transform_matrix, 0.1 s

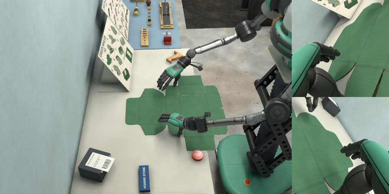R 576 -122 864, 37 18 -91, 64 66 39, 96, tips 15 -12 123, 21 106 124, 4 106 125, -13 107 122, -28 104 102. L 578 153 835, 38 -16 -91, -64 66 -38, 96, tips 16 13 123, 21 -106 124, 4 -106 125, -13 -107 122, -28 -104 102. Base. Camera 661 1236 2085, 2 -72 -69, -100 0 -4
right matrix: -0.672 0.641 0.371 0.576 0.729 0.661 0.180 -0.122 -0.130 0.392 -0.911 0.864; gripper: 0.096; thumb: 0.015 -0.012 0.123; index: 0.021 0.106 0.124; middle: 0.004 0.106 0.125; ring: -0.013 0.107 0.122; little: -0.028 0.104 0.102
left matrix: -0.667 -0.644 0.375 0.578 -0.731 0.664 -0.160 0.153 -0.146 -0.381 -0.913 0.835; gripper: 0.096; thumb: 0.016 0.013 0.123; index: 0.021 -0.106 0.124; middle: 0.004 -0.106 0.125; ring: -0.013 -0.107 0.122; little: -0.028 -0.104 0.102
base: 0.000 0.000 0.000

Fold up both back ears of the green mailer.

right matrix: -0.673 0.642 0.368 0.577 0.729 0.660 0.181 -0.159 -0.127 0.390 -0.912 0.855; thumb: 0.015 -0.012 0.124
left matrix: -0.664 -0.643 0.381 0.578 -0.733 0.659 -0.166 0.153 -0.145 -0.390 -0.910 0.834; thumb: 0.019 0.009 0.125
